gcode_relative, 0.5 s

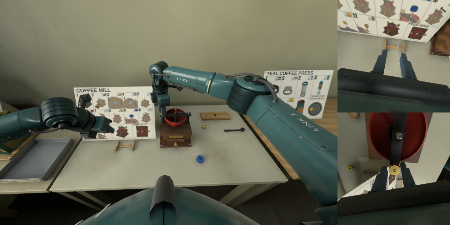R 542 17 184, 0 -1 -100, -95 -32 1, 31. L 427 247 190, 47 -5 -88, -9 -100 1, 31. Base. Head -2 41. Camera 113 -3 557, 75 -2 -66, -3 -100 0

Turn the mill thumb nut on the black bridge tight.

T1 G91 G1 X-0.2 Y-1.0 Z0.0 A0.0 B0.7 C64.2 S30.7
